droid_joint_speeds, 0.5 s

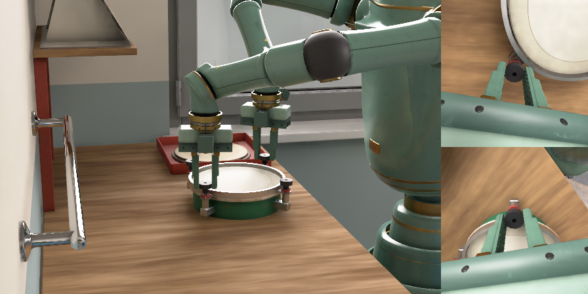R joints 118 18 -130 117 -108 61 -160, 398 -85 87, 0 0 -100, -85 53 0, 27. L joints 99 16 -108 71 119 -85 160, 578 90 87, 0 0 -100, -98 18 0, 27. Torso joints 256. Base. Camera 859 1525 583, -20 -94 -28, -98 21 0

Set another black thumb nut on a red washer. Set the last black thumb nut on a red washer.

[-0.11, 0.08, 0.12, -0.01, -0.11, 0.16, 1.23, 0.81, -0.08, 0.02, 0.15, 0.01, -0.08, -0.12, -1.25, 0.81, 0.000, 0.000, 0.000, 0.000]
